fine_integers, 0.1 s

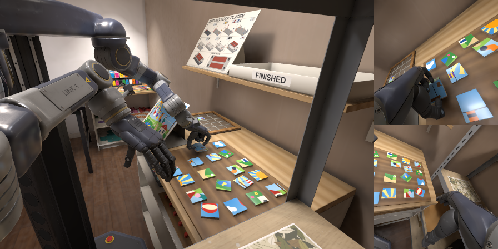R 343 -80 174, 0 0 -100, 100 0 0, 96, tips 15 -12 123, 21 106 124, 4 106 125, -13 107 122, -28 104 102. L 396 294 33, -1 -1 -100, -65 -76 1, 28, tips 16 -17 107, 16 -77 108, 6 -44 65, -10 -41 58, -21 -40 53. Base. Camera 535 -444 458, -23 89 -39, 97 26 1
34322,-8037,17437,-22199,-22206,26,9600,1495,-1204,12306,2112,10565,12424,395,10633,12532,-1255,10669,12163,-2815,10437,10222,39609,29386,3344,29372,-10947,-65,2805,1603,-1734,10701,1642,-7698,10778,618,-4381,6523,-975,-4068,5844,-2150,-4042,5285,0,0,0

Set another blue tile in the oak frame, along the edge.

34337,-8041,17430,-22199,-22207,12,9600,1492,-1200,12307,2112,10562,12425,393,10631,12533,-1256,10666,12164,-2815,10434,10224,44609,32248,3466,30345,-8097,5,1304,1614,-2186,10603,1706,-7180,10658,618,-4481,6423,-982,-4101,5821,-2121,-4062,5252,0,-16,2
